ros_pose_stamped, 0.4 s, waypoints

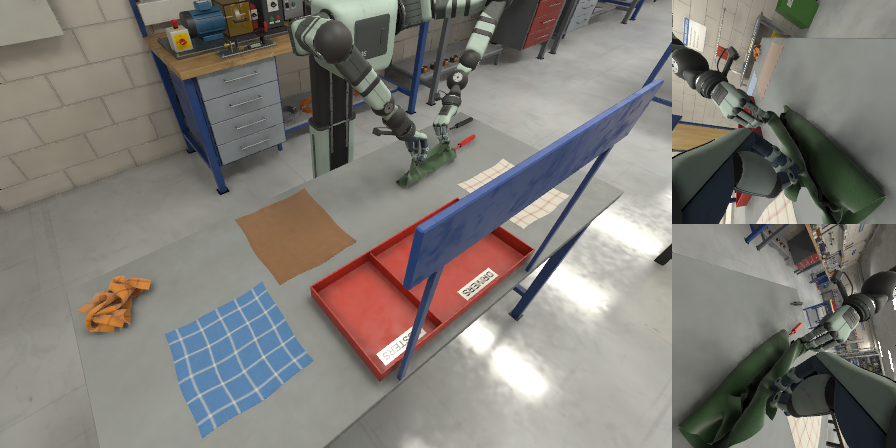R 424 -20 89, 32 5 -95, -16 99 0, 0, tips 11 35 105, 19 45 106, 2 45 106, -11 38 102. L 399 133 91, 32 5 -95, -17 98 0, 0, tips 10 -34 104, 18 -40 105, 5 -42 106, -11 -38 102. Base. Camera 1059 -794 770, -57 39 -72, 58 82 -1
right_pose: {position: {x: 0.4245, y: -0.0198, z: 0.0895}, orientation: {x: -0.078, y: 0.984, z: 0.010, w: 0.161}}
right_gripper: {position: 0.0000}
right_thumb: {thumb_x: 0.0113, thumb_y: 0.0348, thumb_z: 0.1048}
right_index: {index_x: 0.0187, index_y: 0.0447, index_z: 0.1062}
right_middle: {middle_x: 0.0018, middle_y: 0.0446, middle_z: 0.1061}
right_ring: {ring_x: -0.0107, ring_y: 0.0381, ring_z: 0.1020}
left_pose: {position: {x: 0.3995, y: 0.1332, z: 0.0913}, orientation: {x: -0.086, y: 0.983, z: 0.013, w: 0.162}}
left_gripper: {position: 0.0000}
left_thumb: {thumb_x: 0.0105, thumb_y: -0.0342, thumb_z: 0.1038}
left_index: {index_x: 0.0178, index_y: -0.0396, index_z: 0.1047}
left_middle: {middle_x: 0.0050, middle_y: -0.0424, middle_z: 0.1058}
left_ring: {ring_x: -0.0109, ring_y: -0.0385, ring_z: 0.1021}
base: {forward: 0.0000, left: 0.0000, turn_left: 0.000}

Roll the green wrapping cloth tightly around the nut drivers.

right_pose: {position: {x: 0.4147, y: -0.0219, z: 0.0854}, orientation: {x: -0.077, y: 0.982, z: 0.011, w: 0.170}}
right_thumb: {thumb_x: 0.0166, thumb_y: 0.0651, thumb_z: 0.0889}
right_index: {index_x: 0.0159, index_y: 0.0259, index_z: 0.0974}
right_middle: {middle_x: 0.0037, middle_y: 0.0350, middle_z: 0.1014}
right_ring: {ring_x: -0.0107, ring_y: 0.0387, ring_z: 0.1020}
left_pose: {position: {x: 0.3886, y: 0.1316, z: 0.0873}, orientation: {x: -0.086, y: 0.981, z: 0.014, w: 0.171}}
left_thumb: {thumb_x: 0.0164, thumb_y: -0.0604, thumb_z: 0.0898}
left_index: {index_x: 0.0155, index_y: -0.0224, index_z: 0.0955}
left_middle: {middle_x: 0.0042, middle_y: -0.0320, middle_z: 0.1003}
left_ring: {ring_x: -0.0109, ring_y: -0.0389, ring_z: 0.1020}
